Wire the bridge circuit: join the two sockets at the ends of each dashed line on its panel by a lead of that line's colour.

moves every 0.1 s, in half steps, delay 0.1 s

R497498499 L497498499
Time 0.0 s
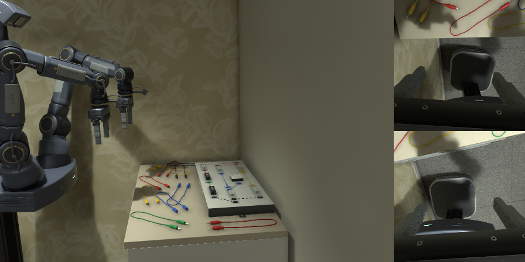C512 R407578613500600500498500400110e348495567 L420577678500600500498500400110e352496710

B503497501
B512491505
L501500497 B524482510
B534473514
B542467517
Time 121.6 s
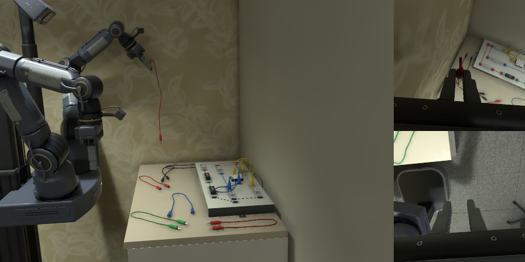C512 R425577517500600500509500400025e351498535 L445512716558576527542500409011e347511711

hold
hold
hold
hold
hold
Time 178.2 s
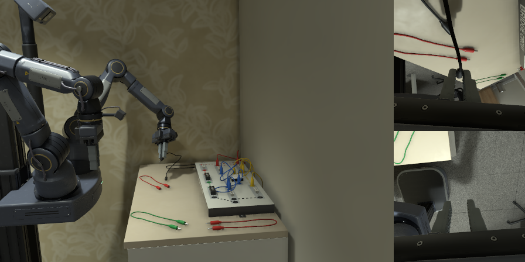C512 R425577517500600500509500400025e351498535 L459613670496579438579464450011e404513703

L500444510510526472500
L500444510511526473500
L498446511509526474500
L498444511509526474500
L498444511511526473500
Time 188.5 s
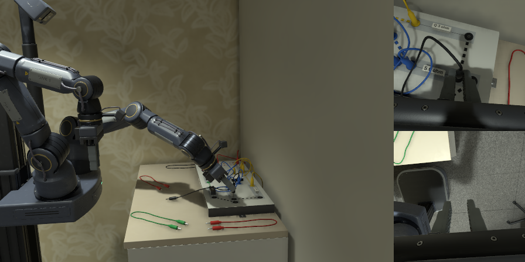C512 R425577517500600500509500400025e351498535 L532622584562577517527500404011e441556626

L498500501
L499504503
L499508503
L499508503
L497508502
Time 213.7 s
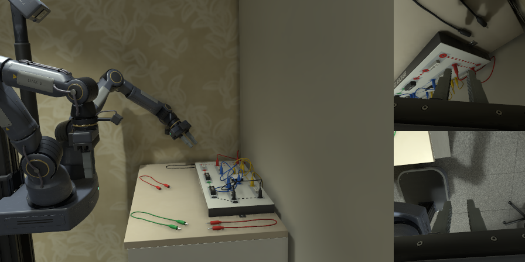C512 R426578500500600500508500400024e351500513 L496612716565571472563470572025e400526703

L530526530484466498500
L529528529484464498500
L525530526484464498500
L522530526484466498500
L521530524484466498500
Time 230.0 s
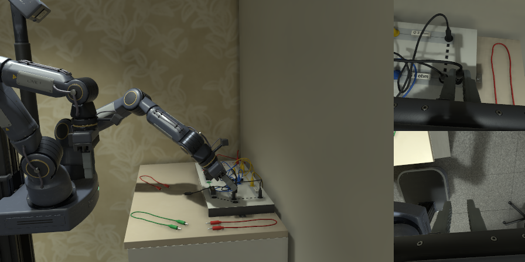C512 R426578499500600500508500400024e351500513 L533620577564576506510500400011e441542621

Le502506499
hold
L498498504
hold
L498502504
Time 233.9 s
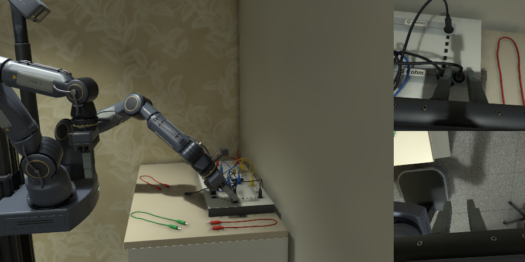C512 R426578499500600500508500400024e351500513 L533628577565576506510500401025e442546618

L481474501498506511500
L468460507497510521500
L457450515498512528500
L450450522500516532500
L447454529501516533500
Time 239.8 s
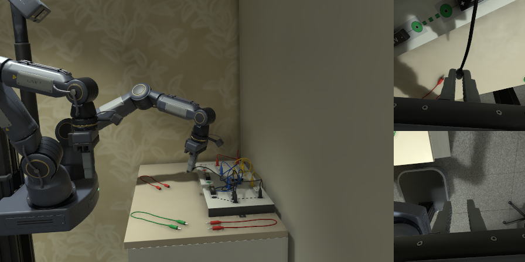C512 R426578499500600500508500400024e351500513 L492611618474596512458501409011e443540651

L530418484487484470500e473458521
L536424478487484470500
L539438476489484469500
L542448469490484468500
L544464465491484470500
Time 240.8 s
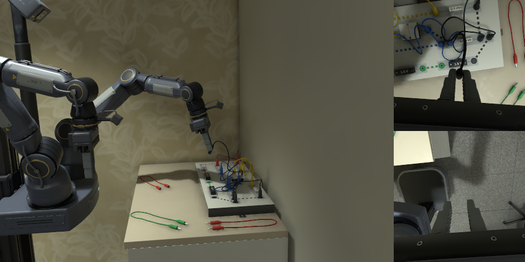C512 R426578499500600500508500400024e351500513 L513590603531595496487500401011e433524652

L515560465496484466500
L509572467498484465500e503498462
L500582471499484467500
L493586476500484468500
L489576481501486473500
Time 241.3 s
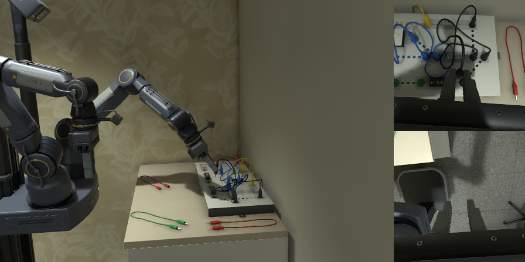C512 R426578499500600500508500400024e351500513 L516609594558582501502500400011e433523643

L487564485500490478500
L490542492500492486500
L492526496500494490500
L494512499
hold
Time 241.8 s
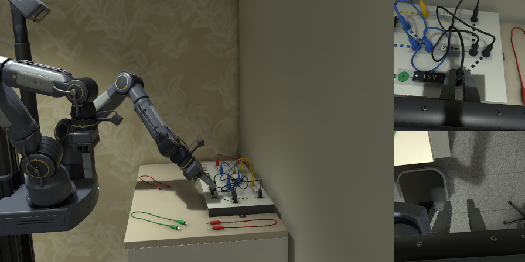C512 R426578499500600500508500400024e351500513 L514622590569572507510500400011e433525627

hold
hold
L499502503
L498506504
L497508502
L497508502
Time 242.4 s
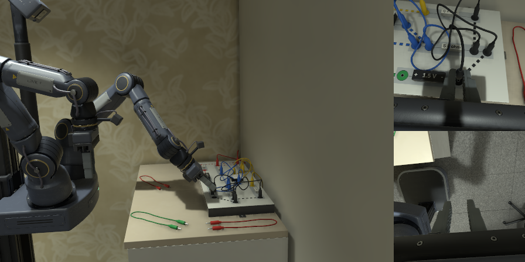C512 R426578499500600500508500400024e351500513 L514623591569572507510500400011e434526626

L498510501
L498510501
L498514501
L498518501
L495522503499500503500
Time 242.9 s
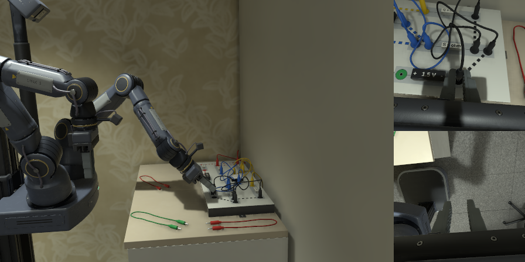C512 R426578499500600500508500400024e351500513 L514625591570571507510500401011e434527625

L496520505
L495514506499500503500
L495516506
L495520506501498504500
L493524507
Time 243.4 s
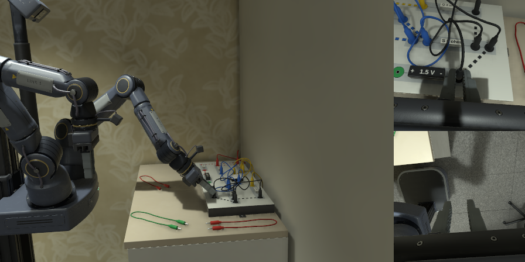C512 R426578499500600500508500400024e351500513 L514627591570571506510500400011e435528625

L490528507
L488532508500500507500
L488530508
L488530508500498510500
L499500503500500500500
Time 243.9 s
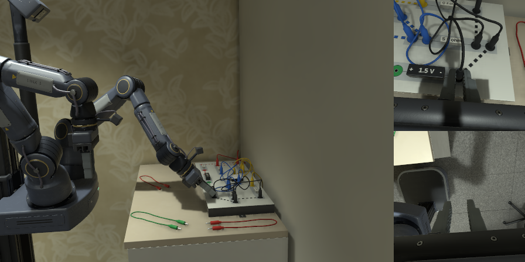C512 R426578499500600500508500400024e351500513 L514629591570571507510499401011e435529624

hold
hold
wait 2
L499498503
L499496503
hold
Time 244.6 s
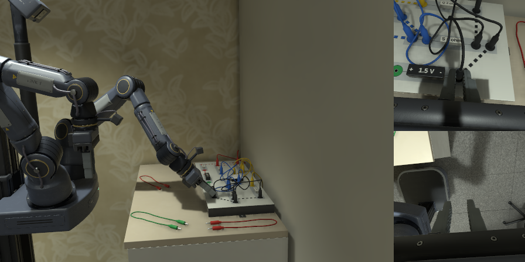C512 R426578499500600500508500400024e351500513 L514629591570571506510499401011e435529624

hold
L499496503499500498514
hold
hold
hold
hold
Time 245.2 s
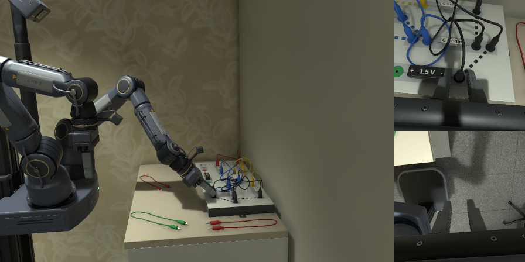C512 R426578499500600500508500400024e351500513 L514628591570571506510499401025e435529624

hold
L493486500497496502500
L486464500491492504500
L478440500483486507500
L471422503478480510500
L466414504475476512500
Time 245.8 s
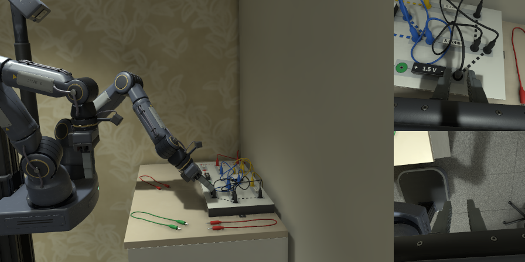C512 R426578499500600500508500400024e351500513 L512622590568573505516493402025e432524628

L463412506473476514500
L462416511473476514500
L461420517473478514500
L457426519473478514500
L457428522473476514500
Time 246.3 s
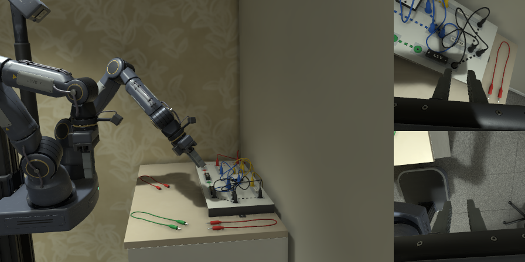C512 R426578499500600500508500400024e351500513 L502600592558581500538473412025e422511642

L458436527475476512500
L455438530473476511500e456476556
L455446533472476512500
L453452537473478514500
L452460540475478512500
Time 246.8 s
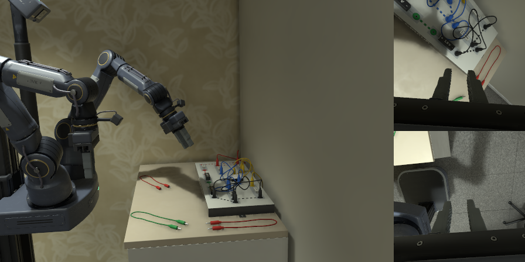C512 R426578499500600500508500400024e351500513 L491583599550586491560458431025e410504656

L452466543475476512500
L453476544473478514500
L454484546473478514500
L453492549473476514500
L453502549475476512500
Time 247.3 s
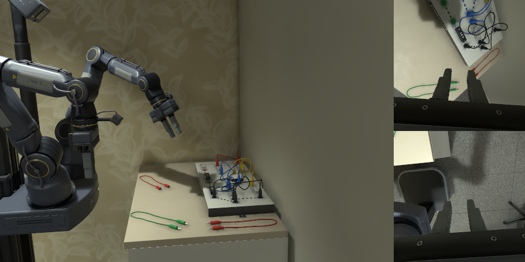C512 R426578500500600500508500400024e351500513 L479575610543588479577452457025e394499668

L456512549475478512500
L458520548473478514500
L459528547473476514500
L463536545475476512500
L466544543475478512500
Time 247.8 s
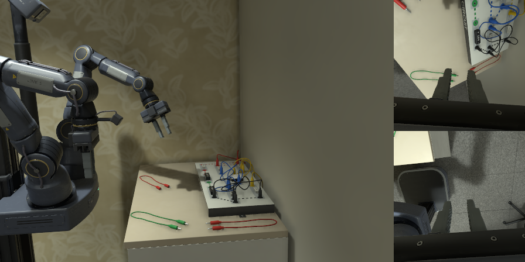C512 R426578500500600500508500400024e351500513 L467579623538586466588455487025e380497674

L468550541472476512500
L473556538472476512500
L475562534475476512500
L480568531475478512500
L482572527475478512500
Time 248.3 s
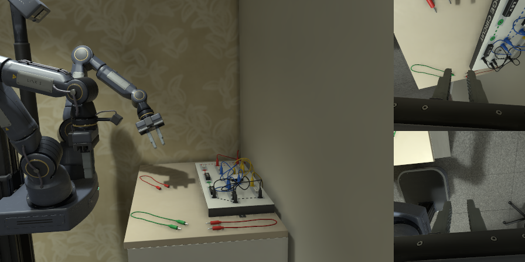C512 R426578500500600500508500400024e351500513 L460593633538580454592466517025e377499678

L484578526473476514500
L486580522475478512500e542556576
L490584517473478511500
L490588514472476512500
L493580512476478511500
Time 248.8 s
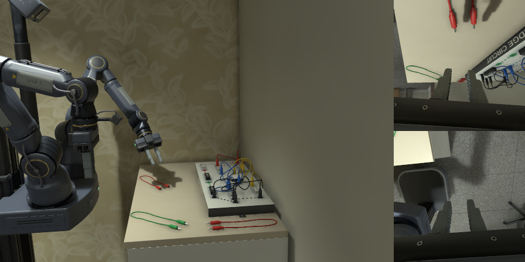C512 R426578500500600500508500400024e351499513 L456614639540572443589484542025e388512695

L497570507481482511500
L499554503486486507500
L498536501489490505500
L498520501494494502500
hold
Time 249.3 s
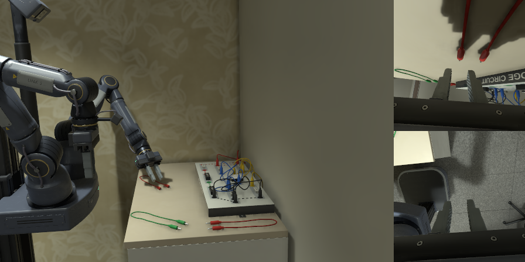C512 R426578500500600500508500400024e351499513 L455631641544565437582500557025e391534713

hold
L497498499
hold
L497510499500502500500
L500530500500504500500
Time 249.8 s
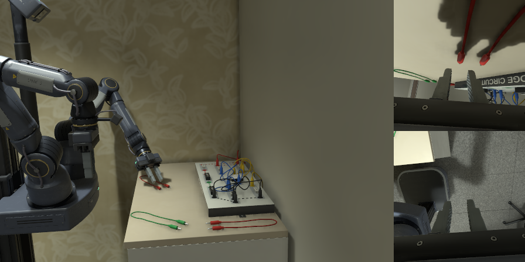C512 R426578500500600500508500400024e351499513 L455632641544564437582500558025e391536714

L500538500
L499532498501502502500
L497518499501502502500
hold
L500502500
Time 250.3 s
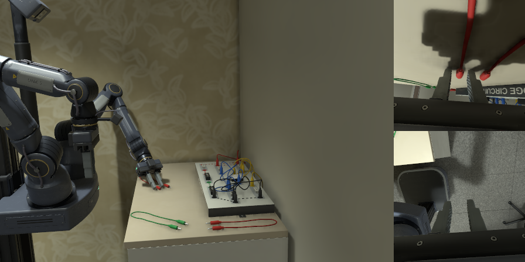C512 R426578500500600500508500400024e351499513 L455639641542565436583500556025e394543716

hold
hold
L499502498500500500475
hold
hold
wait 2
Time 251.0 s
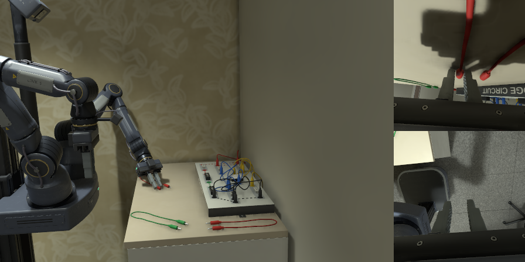C512 R426578500500600500508500400024e351499513 L455639641542564436583500555012e394543716

hold
L500494500504502502500
L504478502510508508500
L509460506517514510500
L516446516523516513500
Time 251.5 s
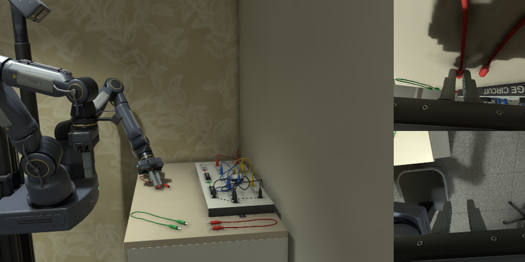C512 R426578500500600500508500400024e351500513 L456636641538569438585501552011e397537712

L522440526528520512500
L527442532529520514500
L531448539529520514500
L536456546530520511500
L537464547531520510500
